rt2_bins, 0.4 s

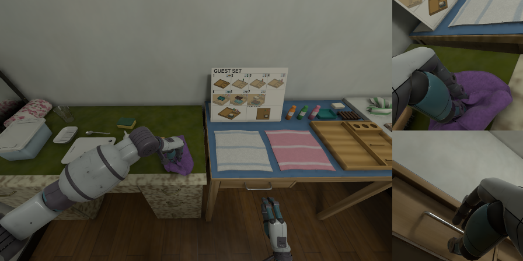R 465 -312 657, 97 1 -24, 24 0 97, 26, tips 21 35 153, 30 81 154, 5 81 154. L 650 96 750, 0 0 -100, -79 61 0, 0, tips 21 -44 154, 33 -62 155, 6 -65 156. Base. Head 0 46. Camera 216 0 1394, 70 0 -72, 0 -100 0

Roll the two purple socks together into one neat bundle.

0 128 128 128 128 128 128 199 128 128 128 128 128 128 128 128 128 126 128 138 126 125 128 255 128 128 128 128 128 128 128 128 128 128 128 128 128 128
